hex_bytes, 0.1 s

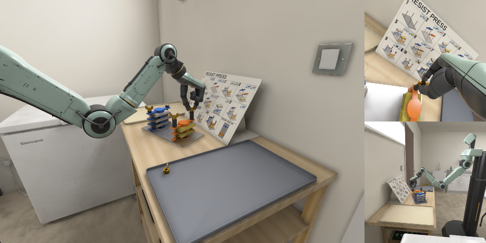R 39 234 770, 0 100 1, 90 0 43, 5, tips 20 39 148, 21 73 151, 8 53 78, -14 50 70. Base. Camera 373, -1 37 93, 100 2 0

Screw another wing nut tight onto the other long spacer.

7F67F17FA7FF8017D6FFF7F47D980D7FB81F80C800800800800800800800800800
